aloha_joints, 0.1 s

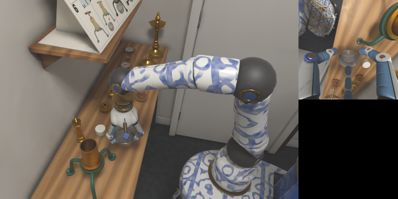R joints -57 16 -52 106 12 65 0, 454 88 129, 0 -2 -100, 100 3 0, 62, tips 0 -39 147, 33 19 146, -34 20 147. Torso joints 408. Base. Camera 209 516 773, 26 -68 -69, -92 -40 5
[-1.003, 0.276, -0.904, 1.849, 0.216, 1.127, -0.007, 0.43, 0.000, -0.039, 0.147, 0.033, 0.019, 0.146, -0.034, 0.020, 0.147, 0.408, 0.000, 0.000, 0.000]

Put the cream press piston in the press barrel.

[-0.870, 0.344, -0.852, 1.809, 0.264, 1.109, -0.257, 0.43, 0.000, -0.039, 0.147, 0.034, 0.019, 0.146, -0.033, 0.020, 0.147, 0.408, 0.000, 0.000, 0.000]
